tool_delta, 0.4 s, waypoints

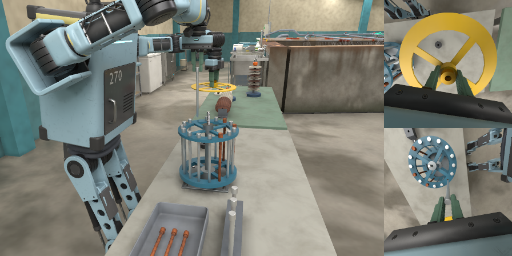R 20 136 1055, 0 100 1, -98 0 19, 15. L 105 246 1317, -1 100 1, 51 0 86, 37. Base. Camera 571, 0 34 94, 100 1 0

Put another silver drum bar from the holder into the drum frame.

R502500647500500500485 L500500499500500500491 B500500500
